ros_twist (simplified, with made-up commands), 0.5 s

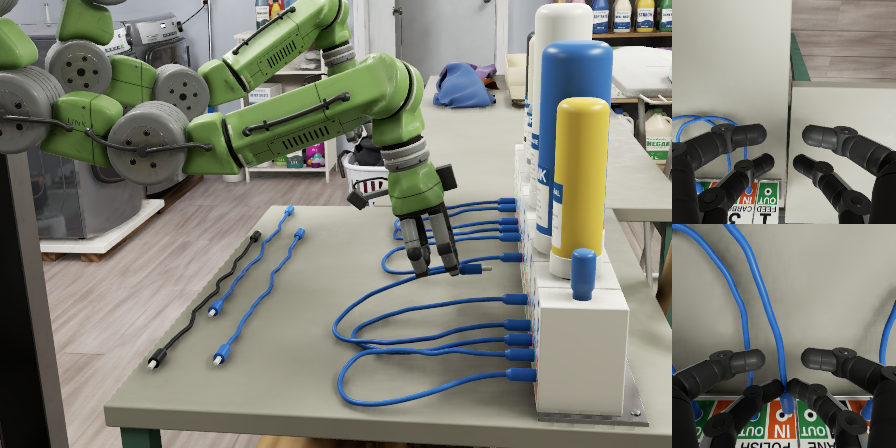R 647 -99 60, 27 1 -96, -4 100 0, 26, tips 18 -21 130, 18 21 130, -18 10 145, -18 -8 144. L 484 398 134, 30 0 -96, 0 100 0, 26, tips 18 21 131, 18 -21 130, -18 -16 146, -18 16 146. Base. Camera 709 -1188 463, -17 94 -29, 98 17 -4

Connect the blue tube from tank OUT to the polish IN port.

right_twist: {linear: {x: 0.043, y: 0.000, z: -0.043}, angular: {x: 0.00, y: 0.00, z: -0.16}}
right_gripper: {position: 0.026}
right_thumb: {thumb_x: 0.000, thumb_y: 0.000, thumb_z: 0.000}
right_index: {index_x: 0.000, index_y: 0.000, index_z: 0.000}
right_middle: {middle_x: 0.000, middle_y: 0.000, middle_z: 0.000}
right_ring: {ring_x: 0.000, ring_y: 0.000, ring_z: 0.000}
left_twist: {linear: {x: 0.000, y: 0.000, z: 0.000}, angular: {x: 0.00, y: 0.00, z: 0.00}}
left_gripper: {position: 0.026}
left_thumb: {thumb_x: 0.000, thumb_y: 0.000, thumb_z: 0.000}
left_index: {index_x: 0.000, index_y: 0.000, index_z: 0.000}
left_middle: {middle_x: 0.000, middle_y: 0.000, middle_z: 0.000}
left_ring: {ring_x: 0.000, ring_y: 0.000, ring_z: 0.000}
cmd_vel: {linear: {x: 0.000, y: 0.000}, angular: {z: 0.000}}
